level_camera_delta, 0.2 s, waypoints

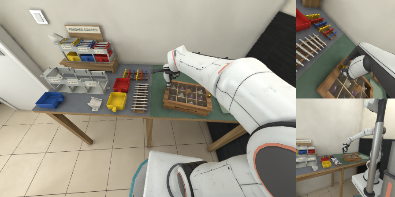R 133 499 531, 12 99 -1, -1 2 100, 3, tips 22 51 176, 22 86 178, 10 64 89, -15 61 80, -31 59 73. Base. Camera 614, 0 77 64, 100 0 0

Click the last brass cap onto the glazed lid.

R500504498500500500497t501513496i502486496m500500500r500501500l501500500 B500500500
